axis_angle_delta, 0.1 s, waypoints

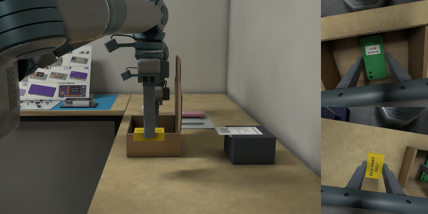R 558 -189 112, 0 0 -100, -6 100 0, 44. L 555 54 16, 0 0 -100, -6 100 0, 66. Base. Camera 619 -1018 335, -4 98 -20, 100 4 0

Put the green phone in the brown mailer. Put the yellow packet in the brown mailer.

right position: -0.2 0.5 0.0; rotation: -0.66 0.37 -0.66 0.5; gripper: 4.1
left position: -0.2 0.4 5.5; rotation: -0.29 -0.81 -0.52 0.1
base: 0.0 0.0 0.0
